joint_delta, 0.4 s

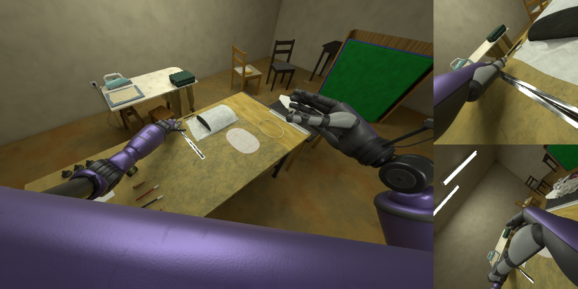R joints -1 28 3 143 49 -46 90, 621 -207 1389, 31 95 4, 94 -31 -12, 168, tips 26 -19 216, 37 182 218, 7 183 219, -22 184 213, -49 181 180. L joints 38 21 -33 51 7 -44 45, 973 501 756, 9 3 -100, -93 -35 -9, 52, tips 97 -182 130, 46 -252 169, 7 -269 178, -31 -253 171, -69 -211 155. Torso joints 677. Head 8 48. Camera 114 11 1712, 65 9 -75, 14 -99 0

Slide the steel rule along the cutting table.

R500499500500499499501500t500500500 L483503500535501473503498t500500500i501502502m500500500r500500501l499496494 E499500
